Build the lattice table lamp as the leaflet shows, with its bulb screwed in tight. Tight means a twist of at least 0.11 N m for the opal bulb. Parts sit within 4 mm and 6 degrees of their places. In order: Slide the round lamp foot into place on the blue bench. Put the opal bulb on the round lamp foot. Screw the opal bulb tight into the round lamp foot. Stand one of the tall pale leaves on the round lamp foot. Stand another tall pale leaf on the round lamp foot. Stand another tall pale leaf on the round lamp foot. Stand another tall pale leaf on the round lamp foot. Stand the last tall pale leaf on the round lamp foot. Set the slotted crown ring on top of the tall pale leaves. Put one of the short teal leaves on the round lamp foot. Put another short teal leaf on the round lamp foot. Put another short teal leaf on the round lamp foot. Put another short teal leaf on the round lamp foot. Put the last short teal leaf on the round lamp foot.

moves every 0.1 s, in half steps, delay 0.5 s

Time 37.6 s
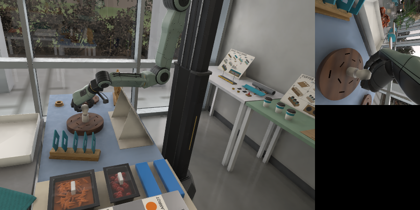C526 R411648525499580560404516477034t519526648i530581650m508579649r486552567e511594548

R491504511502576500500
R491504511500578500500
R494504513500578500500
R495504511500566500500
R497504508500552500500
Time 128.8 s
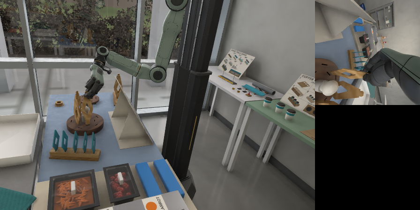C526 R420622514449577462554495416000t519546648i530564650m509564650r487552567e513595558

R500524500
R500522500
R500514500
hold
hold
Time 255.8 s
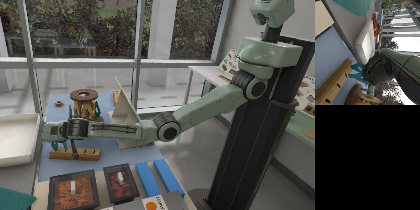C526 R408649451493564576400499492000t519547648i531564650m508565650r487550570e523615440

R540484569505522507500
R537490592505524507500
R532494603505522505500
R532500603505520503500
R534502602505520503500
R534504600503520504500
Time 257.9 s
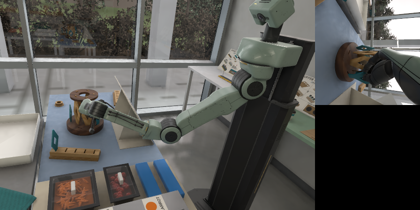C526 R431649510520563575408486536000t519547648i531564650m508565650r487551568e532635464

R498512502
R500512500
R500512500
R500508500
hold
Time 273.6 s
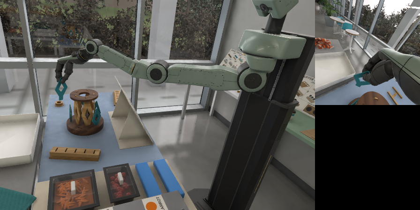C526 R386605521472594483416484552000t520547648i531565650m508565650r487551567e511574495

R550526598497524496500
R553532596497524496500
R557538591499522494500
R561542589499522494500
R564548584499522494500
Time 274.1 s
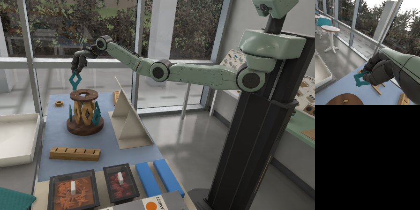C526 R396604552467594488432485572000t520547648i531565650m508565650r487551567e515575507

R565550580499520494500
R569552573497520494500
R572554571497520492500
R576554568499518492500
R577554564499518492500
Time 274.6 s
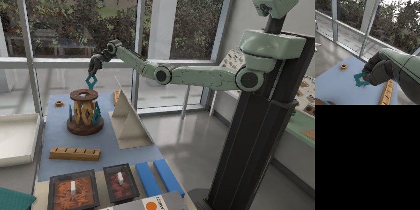C526 R414616580469595494451490587000t520547648i531565650m508565650r487551567e523585518

R577552560497520492500
R574548555497518494500
R560538540499514496500
R540524527499510496500
R518510512
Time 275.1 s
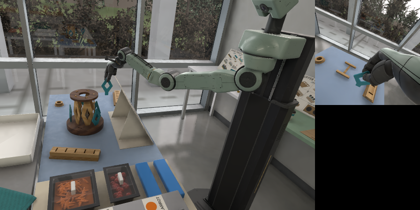C526 R435631600474597497467495594000t520547648i531565650m508565650r487551567e532596525

hold
hold
hold
hold
R502506500500502500500
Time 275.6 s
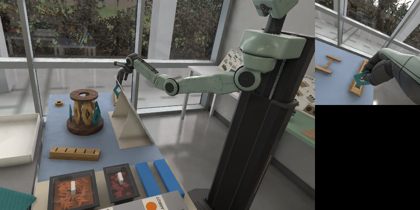C526 R448640610477597498478497598000t520547648i531565650m508565650r487551567e537602529

R504514499t503519494i498489496
R504514497
R502510500
R500510500
R500512500
hold
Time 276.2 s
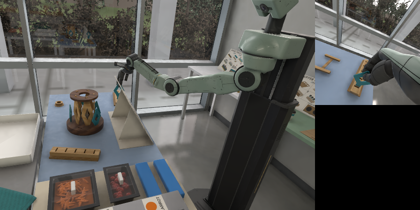C526 R449641610477597498479497598000t520547648i531565650m508565650r487551567e537602529

hold
R500494498
R500482498
R500482500
R502490500
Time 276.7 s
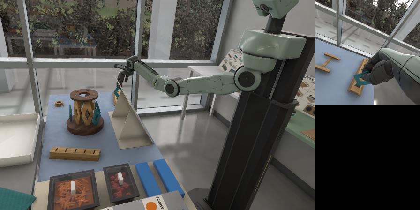C526 R449643610477597498479497598000t520547649i531564650m508565650r487551567e538604528

hold
hold
R500504502496502503500
R500508502494502503500
R500510502
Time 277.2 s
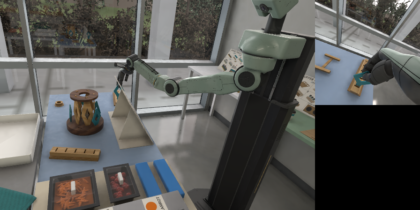C526 R449641610478597498479497598000t520547649i531564650m508565650r487551567e538603528

R498510500
R498510498
R500508498
R502506498
hold
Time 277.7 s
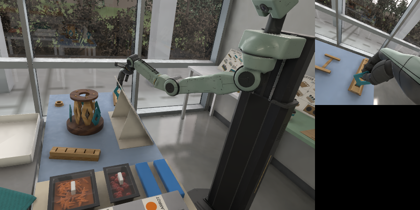C526 R449642610476597496480500598000t520547649i531564650m508565650r487551567e538602529

hold
R500520500
R500530500
R502528498
hold
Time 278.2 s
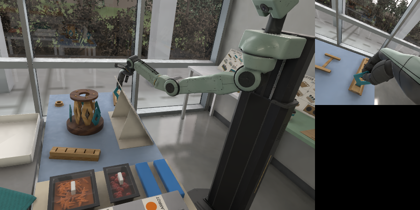C526 R449643610476597496480499598000t520547649i531564650m508565650r487551567e538603529

Rt502520492m499492496
hold
hold
hold
R502496500500500502500
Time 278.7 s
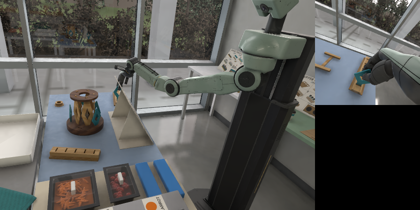C526 R449647610476597496480499598000t521547649i531564650m508564650r487551567e538603529

R506492501501500506500
R512492502502502512500
R516496502502502516500
R510500499502502512500
hold
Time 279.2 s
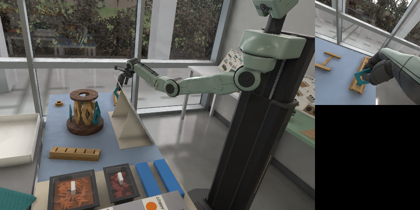C526 R449647610476597496480499598000t521547649i531564650m508564649r487551567e538604529

R500498500
hold
Rt501520492i497489495m499493497
R502506500502500500500
R502512500502502500500
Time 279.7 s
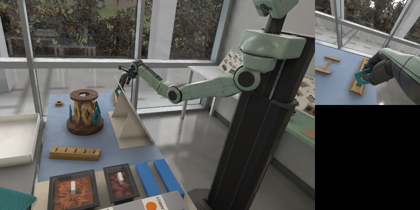C526 R451646610466594498482496598000t521547649i531564650m508564649r487551567e543613527

R500514500502502500500
R500510500
R500506500
hold
hold
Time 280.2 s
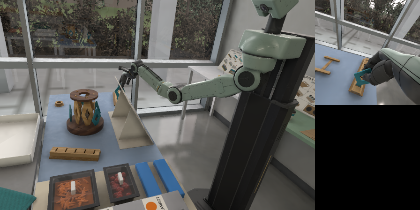C526 R451647610467594498482495598000t520547649i531563650m508564650r487551567e543613527

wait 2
R500504500
R500510498
R500514498
R500514498
hold
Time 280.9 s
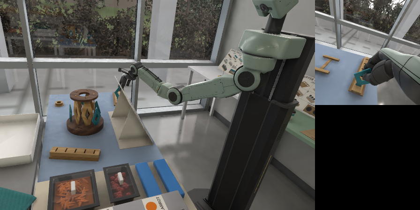C526 R451649610467594499482495598000t520547649i531564650m508564650r487551567e544614526

hold
hold
Rt501510497i498495498m500496499
Rt500499500i500499500m500499500
Ri500501500m500501500
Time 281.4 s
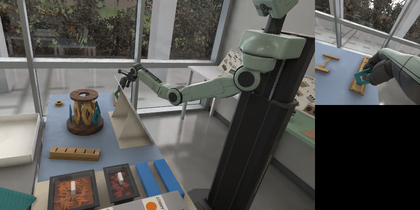C526 R451652610467594499482495598000t520547649i531564650m508565650r487551567e544615526

hold
Rt500500499i500501500m500501500
Ri500501500m500501500
R500500500t500496500i500506500m500506500r500500501
Rt500491500i500509500m500509500r500498506
Ri500509500m500508500r500499506
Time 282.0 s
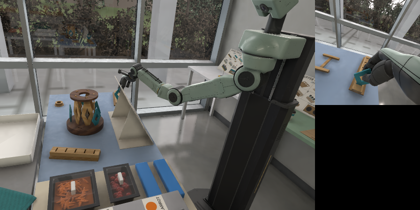C526 R451652610467594499482495598002t520544649i531565650m508565650r487551567e544615526

Rt500495500m500505500r500499506
Rr500499506
Rr500499506
R504490501r500499504
R511474505
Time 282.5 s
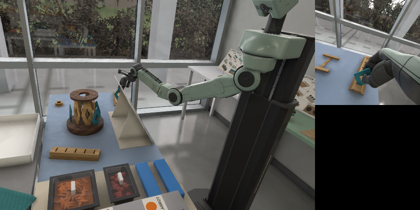C526 R451652610467594499482495598017t520537649i531573650m508574650r487550572e544615526

R519460505
R521454505
R521456505
R519462504
R514472502499498506500
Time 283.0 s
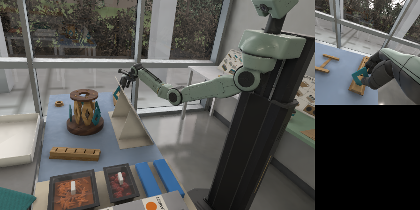C526 R451650611467594499482494598021t520536649i531576650m508576650r487549579e544615526

R508488501498496516500
R506500503496496527500
R509504505491498540500
R513508504486500546500
R517508504483502551500
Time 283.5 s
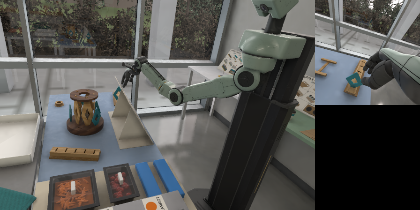C526 R457638612465594499482494598021t520536649i531576650m508576650r487549579e546616528

R518506502481500551500
R520502497484498549500
R518494496491500540500
R516494496496500529500
R512494496496500519500
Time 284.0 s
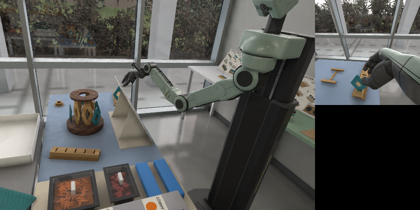C526 R458638612433574491483497598021t520536649i531576650m508576650r487548579e559628527

R506500497497500508500
hold
R500500500
hold
R494506501t500501500m500499500
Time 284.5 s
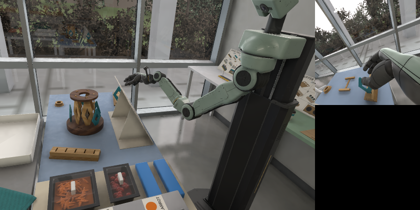C526 R462637611414548485483499599021t520536649i531576650m508576650r487548579e568637524

R486520502496500499500
R478532501494500499500
R475538497
R475540495498500500500
R477538495
R481532495
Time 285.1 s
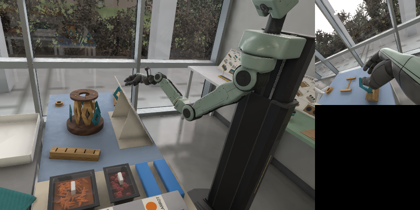C526 R462637611413547485483500599021t520536649i531576650m508576650r487548579e568637524

R485528494
R490518497
R496506499
R500500500
hold
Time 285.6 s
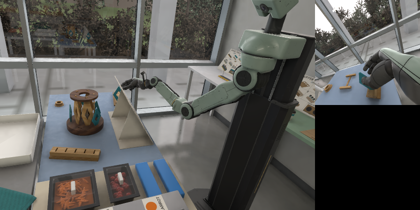C526 R454648611413547483482503598019t520537649i531576650m508575650r487548579e565634524

hold
Rt500503500i500496500m500496500
Rt500505500i500495500m500495500
Ri499495500m500494500
Rt499504500i499494500m500494500
Rt499504500i500495500m500494500
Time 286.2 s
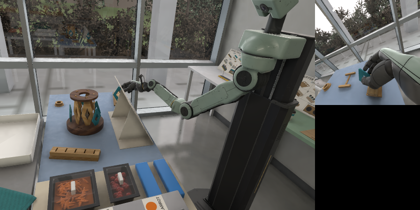C526 R453651610413547483483503598019t520537649i531576650m508575650r487548579e564634524

Rt500504500i500494500m500494500
Rt500504500i500494500m500495500
Rt500501499i500499499m500499499
Rt501508497i499497498m500496497r500500499
Rt502515494i499495497m499493495r500500496
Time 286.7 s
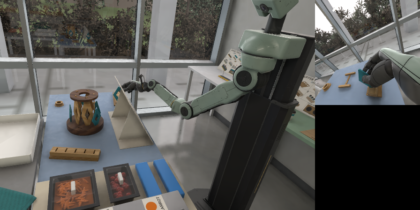C526 R453651610413547483483503598005t519543649i531568650m508567650r487548579e564634524

Rt502519493i498492497m499491495
Rr500500496
R500490500t502517494r500500497
R500472500r500500497
R500462500r500501497
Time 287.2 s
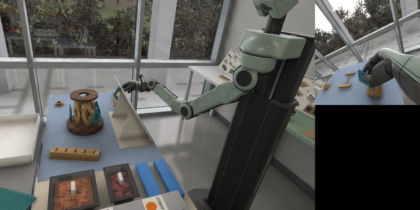C526 R453651610413547483483503598000t520545648i531564649m508564650r487549578e564634524

R500462502
R500472502r500501497
R500486500
Rr500501497
hold
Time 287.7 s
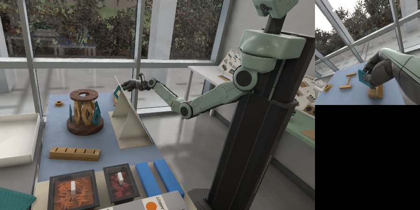C526 R453648610413547483483503598000t519546648i530564649m508564649r487549573e564634524

R500500500
R492488497502500500500r500501499
R478468489504500501500
R461444479506502501500
R447424469508502503500
R440412460509502505500
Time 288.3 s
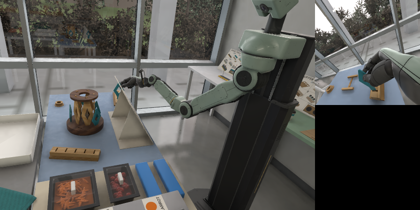C526 R453643610413547483483503598000t519546648i530564649m508564649r487551568e564633525

R441410454509502505500
R442412445509502505500
R445416437509502507500
R448424426509502507500
R450428418507500507500
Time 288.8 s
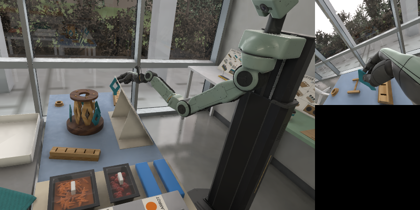C526 R443629605412546487484497599000t519546648i530564649m508564649r487551567e556629523

R456436411507500505500
R461444404507500505500
R466452398507498505500
R471462393505498505500
R477470390505498503500
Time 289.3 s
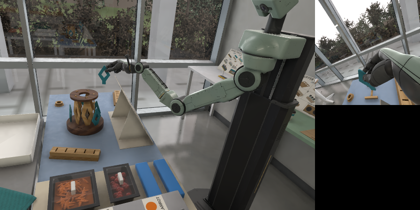C526 R427606588410542492486489598000t519546648i530564649m508564649r487551567e546626515

R484478385505496503500
R490486382504496501500
R498496383504496499500
R504504384504494499500
R511512386504494499500t501516494i499493497
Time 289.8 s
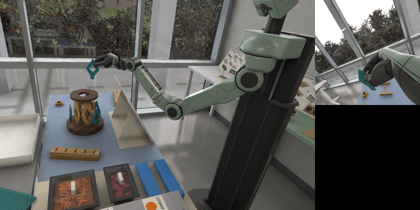C526 R418593563408539494486483598000t519546648i530564649m508564649r487551567e541627505

R517518387502496498500
R523522386502496498500
R527526387502496498500
R530532391499498496500
R529542399497502494500
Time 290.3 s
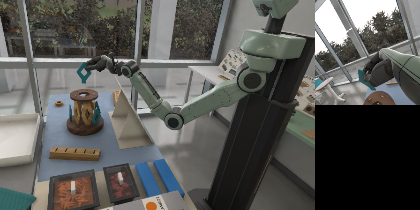C526 R417590528408538492483478596000t519546648i530564649m508564649r487551567e541635486

R526554410495506495500
R513568432493510495500
R493578463493516495500
R473586496491520495500
R459594522491522495500
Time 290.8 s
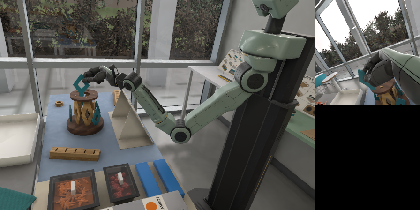C526 R424598497409540491481478596000t519546648i531564649m508564649r487551567e549643470

R457596538494522497500
R462594544494522497500
R471582542496518499500
R483564535498512498500
R490542530498508498500
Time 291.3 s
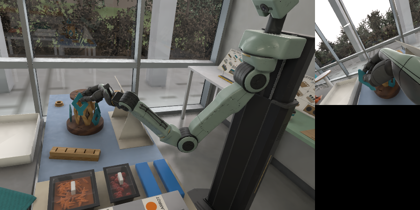C526 R424616485410543500493484598000t519546648i531564649m508564649r487551567e552645463

R496524531
R502512528500502500500
hold
R500500502
hold
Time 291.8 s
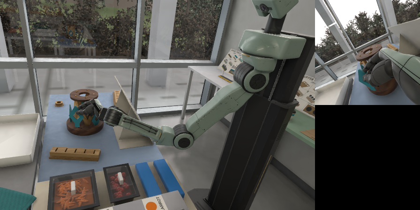C526 R415640497412545514511489599000t519546648i531564649m508564649r487551567e547641465

hold
R503502510500500498500
R506506517
R504510514498498498500
R501512506
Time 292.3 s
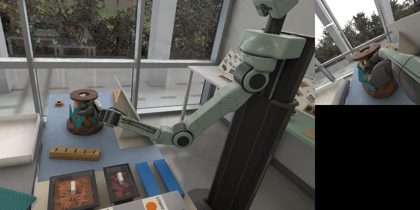C526 R414643502412545516512489599000t519546648i531564649m508564649r487551567e547641466

R500512500
R500514498
hold
hold
hold
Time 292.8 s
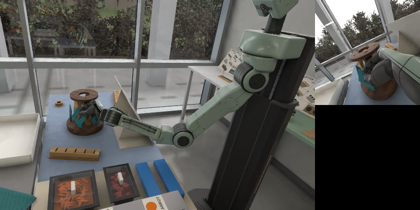C526 R415645504413547514511490599000t519546648i531564649m508564649r487551567e548642468

R503508504496500501500
R501516508494500501500
R501518508494500501500
R501518504
R500512502498500500500
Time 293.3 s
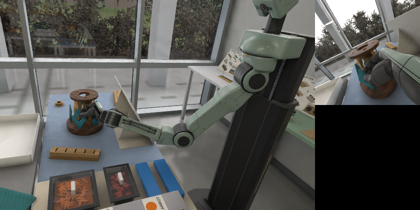C526 R415647504413547514511490599000t519546648i531564649m508564649r487551567e548642468

R500504500
hold
hold
hold
Rt500508497i499497499m500496498
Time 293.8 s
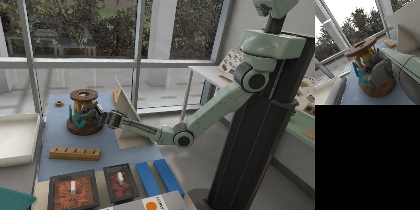C526 R415651506412546513511494599000t519546648i531564649m508564649r487551567e549643469

Rt499500500i500499500m500499500
Rt500499500i500501500m500501500
hold
Rt500500499i500501500m500501500
Rt500499500i500501500m500501500
Ri500502500m500502500
Rt500499500
R510494499m500502500
R526484496t500501500m500502500
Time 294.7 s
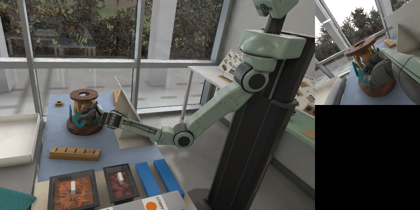C526 R415651505412547513511494599003t519544648i531566650m508565650r487551567e549643469

R533480491
R531480490
R525482478t500501500
R521482463t500499500i500502500m500502500r500498505
R522484453r500497508
R524484450i500502500r500498509
R517486463t500499501r500499507
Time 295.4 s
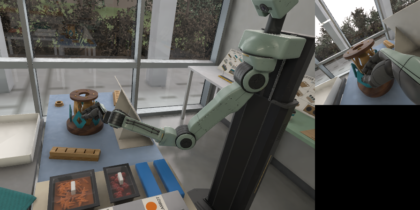C526 R420648504412547513511494599005t519543648i531567649m508568649r487551567e552645468

R506494483
R500500498r500500503
hold
hold
R507492479t501496500i500504501m500504501
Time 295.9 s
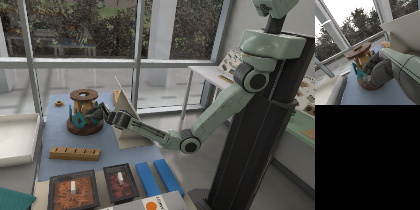C526 R427643493412546513511494599008t519543648i531569649m508570649r487549576e557648464

R516486457t501493500i500507501m500507501
R526480440t500490500i500510500m500510500
R529476431t500489500i500511500m500511500
R526480442t500489500i500511500m500510500
R521486459t500493500i500507500
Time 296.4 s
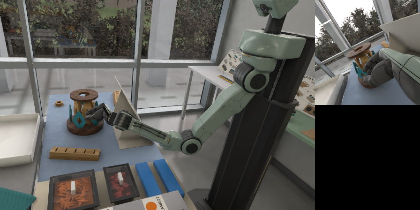C526 R428642492412547513511494599009t519542649i531570649m508570649r487549580e558648463

R509492479
hold
hold
R500500500
hold
